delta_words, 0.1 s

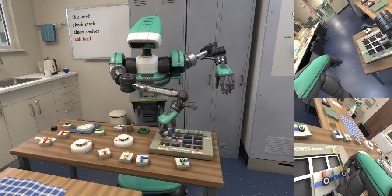R 85 453 863, -4 100 -1, -87 -4 -49, 7, tips 17 31 106, 18 61 108, 7 44 66, -10 42 59, -21 40 53. L 396 252 1011, 1 100 0, 1 0 100, 96, tips 15 12 123, 21 -106 124, 4 -106 125, -13 -107 122, -28 -104 102. Base. Camera 1287, -1 28 96, 100 3 0

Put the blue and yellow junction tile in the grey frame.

R left 2 near 1 tipaway 0 close 7t501503499i501496499m500501500r500500499l500500499 L right 0 B500500500
